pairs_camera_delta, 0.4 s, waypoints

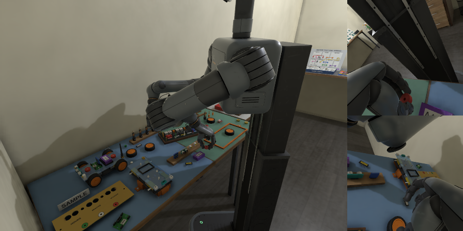R -99 73 1061, 4 91 41, -10 42 -90, 31, tips 17 14 109, 27 79 110, 6 44 75, -13 40 67. L 172 166 1007, 2 91 42, -100 2 1, 14, tips 16 -33 122, 25 -64 124, 6 -64 124, -13 -42 57. Base. Camera 632, -4 -91 -42

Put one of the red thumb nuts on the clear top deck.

R: position x=+0 y=+0 z=-1 rotation rx=+0.1 ry=+0.0 rz=+0.0 thumb thumb_x=+0 thumb_y=+0 thumb_z=+0 index index_x=+0 index_y=+0 index_z=+1 middle middle_x=+0 middle_y=+0 middle_z=+0 ring ring_x=+0 ring_y=+0 ring_z=+0 | L: position x=-122 y=-9 z=-62 rotation rx=-1.0 ry=-24.6 rz=-11.8 grip=-14 thumb thumb_x=+6 thumb_y=-37 thumb_z=-20 index index_x=-2 index_y=+20 index_z=-8 middle middle_x=+0 middle_y=+22 middle_z=-12 ring ring_x=+0 ring_y=+0 ring_z=+0 | base forward=+0 left=+0 turn_left=+0.0
